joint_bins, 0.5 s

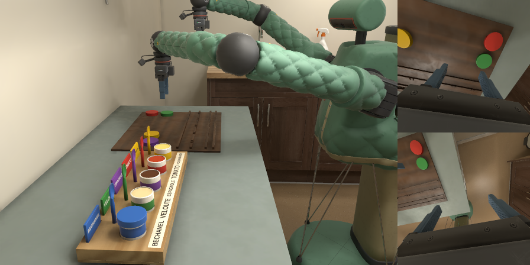R joints 133 46 -109 103 -60 97 -126, 703 -233 293, 0 0 -100, 0 -100 0, 110. L joints 110 26 -100 87 108 -89 60, 838 33 123, 0 0 -100, 0 -100 0, 73. Torso joints 476. Base. Camera 595 1368 429, 7 -94 -34, -100 -7 -1

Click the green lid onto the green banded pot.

128 128 128 128 128 128 128 255 114 106 125 118 120 141 139 170 128 128 128 128
